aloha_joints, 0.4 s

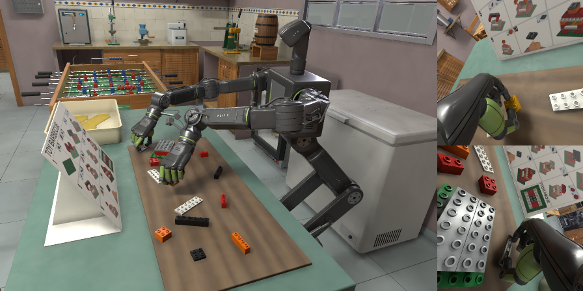R joints 81 7 -80 47 77 -50 -19, 680 5 11, 19 -11 -98, 58 81 2, 19, tips 17 24 106, 17 71 107, 6 44 75, -10 40 66, -22 39 59. L joints 106 51 -114 93 62 -76 92, 571 355 49, 0 -1 -100, -71 -71 1, 8, tips 17 -30 106, 18 -62 107, 6 -44 66, -10 -42 59, -21 -40 53. Torso joints 344. Base. Camera 606 1221 581, -19 -89 -42, -98 19 4
[1.852, 0.895, -1.995, 1.619, 1.081, -1.330, 1.608, 0.08, 0.017, -0.030, 0.106, 0.018, -0.062, 0.107, 0.006, -0.044, 0.066, -0.010, -0.042, 0.059, -0.021, -0.040, 0.053, 1.415, 0.125, -1.398, 0.829, 1.338, -0.881, -0.323, 0.20, 0.017, 0.024, 0.106, 0.017, 0.071, 0.107, 0.006, 0.044, 0.075, -0.010, 0.040, 0.066, -0.022, 0.039, 0.059, 0.344, 0.000, 0.000, 0.000]

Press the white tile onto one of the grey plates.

[1.852, 0.895, -1.995, 1.619, 1.081, -1.329, 1.608, 0.06, 0.017, -0.031, 0.106, 0.018, -0.059, 0.106, 0.006, -0.044, 0.065, -0.010, -0.042, 0.058, -0.021, -0.041, 0.053, 1.436, 0.116, -1.471, 0.871, 1.132, -0.899, 0.095, 0.22, 0.017, 0.022, 0.108, 0.017, 0.070, 0.107, 0.006, 0.044, 0.074, -0.010, 0.040, 0.067, -0.021, 0.039, 0.059, 0.344, 0.000, 0.000, 0.000]
